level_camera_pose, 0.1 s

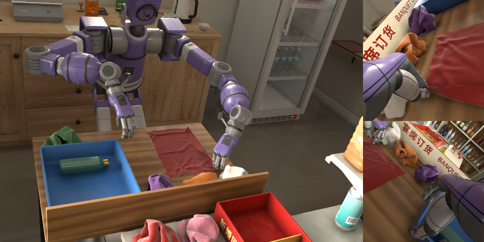R -95 800 1200, 0 100 0, 60 0 -80, 66, tips 15 7 125, 21 87 125, 4 87 126, -13 87 122. L 286 908 1191, 0 100 0, 50 0 87, 0, tips 14 -39 125, 19 -50 125, 5 -48 126, -12 -46 122. Base. Camera 927, 8 52 85, 99 -16 0
R476700550500600500560500420066t500500500i500500500m500500500r500500500 L571727548500600500550500587000t500500500i500500500m500500500r500500500 B500500500

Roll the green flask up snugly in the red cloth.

R468700542500600500555500416066 Lt503479492i500512495m500506496r500499500
